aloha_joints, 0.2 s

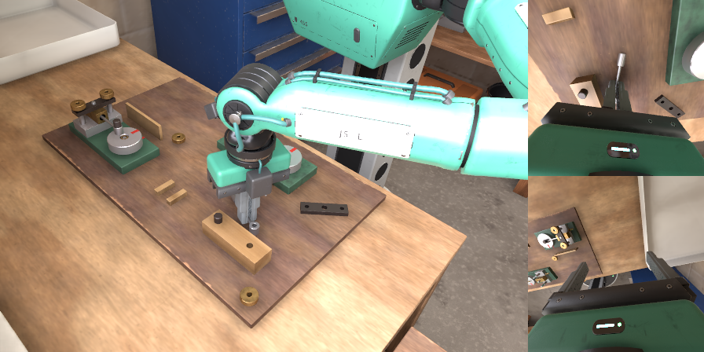R joints 114 58 -95 96 -75 105 -141, 573 -367 285, 0 0 -100, 0 -100 0, 110. L joints 85 46 -94 111 84 -84 -42, 538 194 27, 0 0 -100, -95 30 0, 4. Torso joints 534. Camera 849 528 518, -53 -52 -67, -73 68 5
[1.481, 0.795, -1.638, 1.932, 1.459, -1.466, -0.732, 0.03, 1.995, 1.008, -1.650, 1.670, -1.315, 1.825, -2.455, 1.00, 0.534]

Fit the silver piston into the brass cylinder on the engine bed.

[1.496, 0.799, -1.625, 1.964, 1.475, -1.488, -0.682, 0.00, 1.995, 1.009, -1.650, 1.671, -1.315, 1.825, -2.455, 1.00, 0.534]
